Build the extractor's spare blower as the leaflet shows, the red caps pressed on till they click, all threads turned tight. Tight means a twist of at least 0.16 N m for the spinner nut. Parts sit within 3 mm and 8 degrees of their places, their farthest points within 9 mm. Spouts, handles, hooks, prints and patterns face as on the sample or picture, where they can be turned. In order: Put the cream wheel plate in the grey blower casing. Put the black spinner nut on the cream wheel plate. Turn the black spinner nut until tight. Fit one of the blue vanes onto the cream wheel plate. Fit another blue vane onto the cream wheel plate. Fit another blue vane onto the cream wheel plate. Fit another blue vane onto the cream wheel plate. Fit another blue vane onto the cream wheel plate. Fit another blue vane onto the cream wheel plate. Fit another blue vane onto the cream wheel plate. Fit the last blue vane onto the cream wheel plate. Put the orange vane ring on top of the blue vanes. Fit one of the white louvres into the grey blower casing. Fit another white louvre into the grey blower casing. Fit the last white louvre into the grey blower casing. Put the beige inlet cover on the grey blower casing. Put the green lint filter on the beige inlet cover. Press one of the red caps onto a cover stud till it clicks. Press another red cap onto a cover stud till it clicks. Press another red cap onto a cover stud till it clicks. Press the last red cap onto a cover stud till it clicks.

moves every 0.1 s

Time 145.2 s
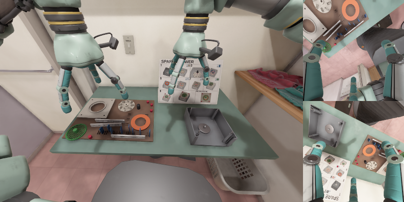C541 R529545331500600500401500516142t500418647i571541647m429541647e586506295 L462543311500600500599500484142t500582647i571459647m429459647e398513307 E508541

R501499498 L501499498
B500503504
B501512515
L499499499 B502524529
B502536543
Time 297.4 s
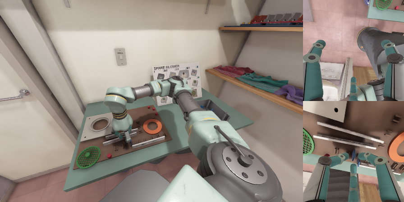C536 R468614329500600500600500505028t500478647i519511647m481511647e532557358 L402544240500600500559500581142t500582647i571459647m429459647e375516183 E458536

R502515499
hold
R501503500
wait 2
R501499499
Rt500504500i497498500m504498500
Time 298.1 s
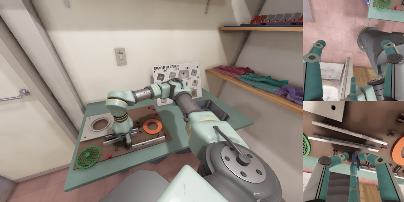C536 R468617329500600500600500505028t500478647i519511647m481511647e532560358 L402544240500600500559500581142t500582647i571459647m429459647e375516183 E458536

Rt500505500i496498500m505497500
Rt500505500i496498500
Rt500505500i496498500m505497500
Rt500505500i496497500m505497500
Rt500505500i496497500m505497500
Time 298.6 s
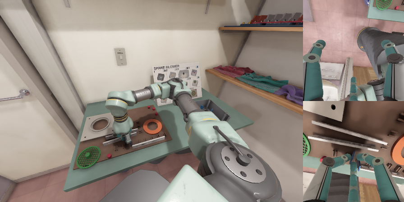C536 R468617329500600500600500505014t500485647i514508647m487507647e532560358 L402544240500600500559500581142t500582647i571459647m429459647e375516183 E458536

Rt500505500i496497500m505497500
Rt500505500i495498500m505497500
Rt500501500i497499500m506497500
Rt500505497i493496496m507495495
Rt500514491i483489488m517489487
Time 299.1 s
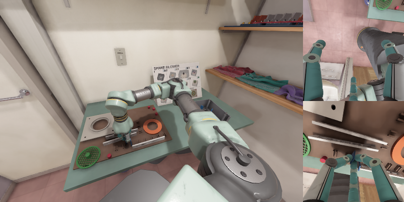C536 R468617329500600500600500505005t500489647i510506647m493505648e532560358 L402544240500600500559500581142t500582647i571459647m429459647e375516183 E458536

Rt500523486i476484480m524485479
Rt500521487i480486484m521486482
Rt500516491i484490489m515488488
hold
hold
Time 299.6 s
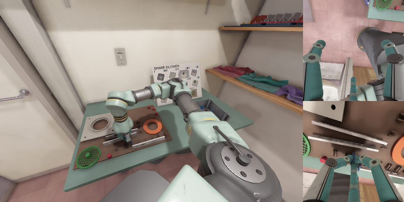C536 R468617329500600500600500505000t500491646i506505645m495505645e532560358 L402544240500600500559500581142t500582647i571459647m429459647e375516183 E458536

R501485500m515487488
R503471501500502500500
R510455504500511500500
R519449507500522500500
R532452513500531500500
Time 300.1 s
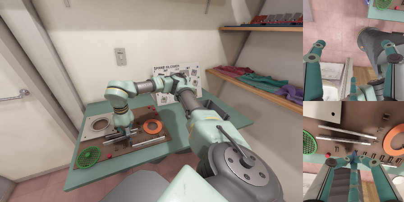C536 R471604331500600500600500493000t500490646i506505645m495505646e536552358 L402544240500600500559500581142t500582647i571459647m429459647e375516183 E458536

R543460518500535500500
R552472523500537500500t500517490i483489487m515486487
R556482525500538499500m515485487
R558489525500538499500t501516491i485489489m514486488
R558493525500538499500
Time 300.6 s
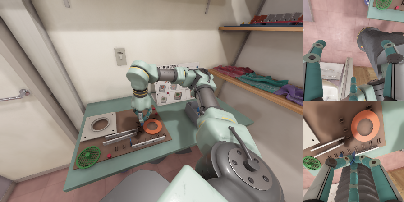C536 R493592340500600500580500440000t500490646i506505644m495504646e560548355 L402544240500600500559500581142t500582647i571459647m429459647e375516183 E458536

R558494525500537500500
R558495525500537500500
R558495526500538500500
R559496525500538499500t501516490m513485488
R559496525500538499500
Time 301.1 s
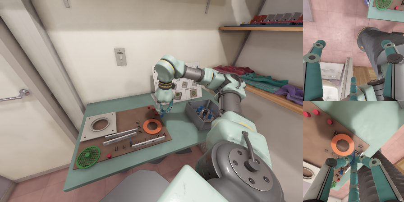C536 R519590352499600499533500406000t500490646i506505644m495504646e587551344 L402544240500600500559500581142t500582647i571459647m429459647e375516183 E458536

R558495525500537499500t501518489i483489487m514484487
R558495525500537499500t501520488i481488485m517483485
R558495525501538499500t501518489i484489487m514485487
R558495525501538499500t501518489
R558495525501538499500t501518489
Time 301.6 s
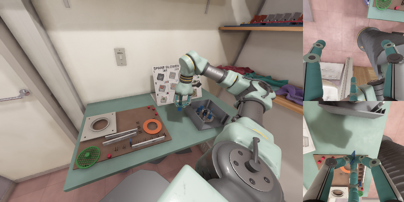C536 R545589364500600500474500403000t500490646i506505644m495504645e603553331 L401544240500600500559500581142t500582647i571459647m429459647e375516183 E458536

R558495525500537500500t501520488i481488486m517483485
R558495525500537500500t501522486i479486483m519482482
R558495525500538499500t501523485i478486481m520481480
R557495524501538499500t501523485m520481481e509495487
R557498524501538499500t501523486e507492489
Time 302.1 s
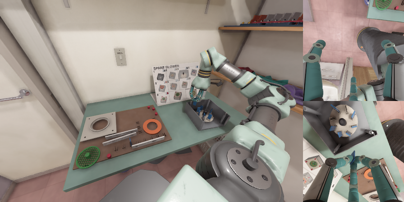C536 R569587374499600499429499430000t500490646i505505644m494504645e610554323 L401544240500600500559500581142t500582647i571459647m429459647e375516183 E458536

R557501524501537499500t501522486e506490491
R555510524500537499500t501522486e502492495
R551520522501537499500t501522486e502499498
R541535517501536499500t501522486i479486482
R530543512501532500500t501522486
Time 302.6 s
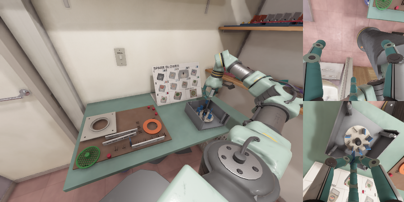C536 R595594386500600499401500487000t500490646i505505644m494504645e612552320 L401544240500600500559500581142t500582647i571459647m429459647e375516183 E458536

R516543506501522500500t501522486
R507534502t501522486
R501519499t501523485
R500507498t501523485m519480481
Rt501517490i485489488m513483488
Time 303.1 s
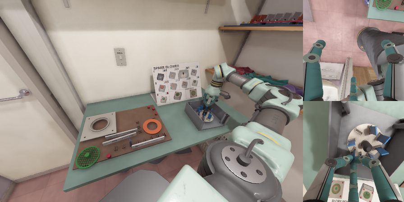C536 R600608388500600500400500507000t500490646i505505644m494504645e613554318 L401544240500600500559500581142t500582647i571459647m429459647e374516183 E458536

Rt502516490i486490489m511484489
Rt502517490
Rt502517490
Rt502518490
Rt502518490
